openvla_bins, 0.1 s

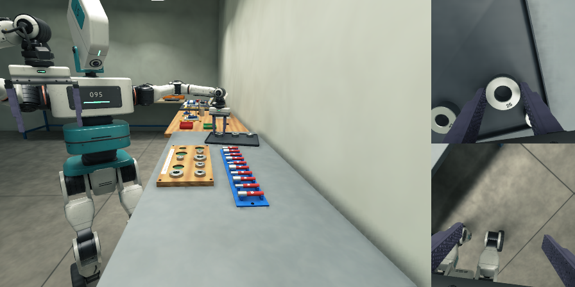R -486 -55 643, -2 96 29, -81 15 -56, 128. L 23 -69 1417, -2 96 28, -97 -9 23, 55. Base. Camera 367, 2 -96 -29

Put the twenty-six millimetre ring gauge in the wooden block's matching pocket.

128 128 128 128 128 128 255 127 121 123 128 128 128 89 128 128 128
